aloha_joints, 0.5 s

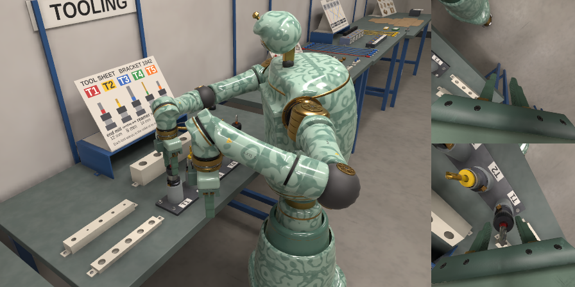R joints 86 -13 -69 63 -162 133 174, 493 110 967, 1 0 -100, -47 89 -1, 52. L joints 106 89 -77 114 151 -138 79, 368 457 1064, 0 0 -100, 0 100 0, 30. Torso joints 289. Base. Camera 367 1116 1602, -2 -88 -48, -100 5 -4
[1.858, 1.553, -1.343, 1.995, 2.643, -2.416, 1.384, 0.27, 1.510, -0.226, -1.198, 1.098, -2.832, 2.318, 3.032, 0.47, 0.289, 0.000, 0.000, 0.000]

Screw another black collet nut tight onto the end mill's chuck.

[1.858, 1.553, -1.343, 1.995, 2.643, -2.416, 1.383, 0.27, 1.590, -0.193, -1.331, 1.117, -2.583, 2.164, 2.660, 0.47, 0.289, 0.000, 0.000, 0.000]
